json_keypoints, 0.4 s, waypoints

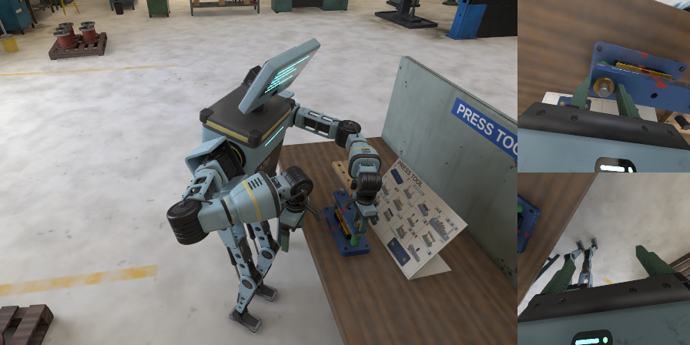R 345 -350 314, 0 1 -100, 0 -100 -1, 110. L 502 -31 148, 1 0 -100, -60 80 0, 45. Base. Camera 582 -1029 1087, -37 71 -60, 89 46 0
{"right": {"points": [344.8, -350.7, 434.0, 345.2, -285.1, 314.3, 345.1, -415.1, 313.6]}, "left": {"points": [501.6, -31.1, 268.2, 482.8, -4.8, 148.2, 521.7, -56.8, 148.3]}, "base": [0.0, 0.0, 0.000]}

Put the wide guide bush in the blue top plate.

{"right": {"points": [344.7, -350.6, 434.2, 345.1, -285.0, 314.5, 345.0, -415.0, 313.8]}, "left": {"points": [500.5, -25.7, 290.6, 478.0, 5.2, 170.5, 524.4, -56.2, 170.6]}}
